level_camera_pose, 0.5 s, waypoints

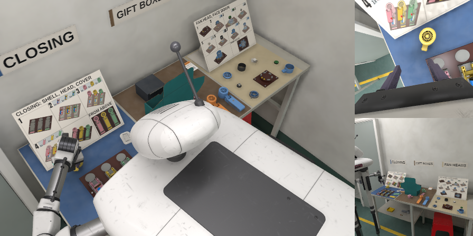R -444 1174 722, -27 95 17, 84 15 52, 70. Base. Camera 1283, 1 76 65, 100 -1 0
R389794430473595517584515552070 B500500500

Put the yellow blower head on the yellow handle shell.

R391800447485594530590501544070
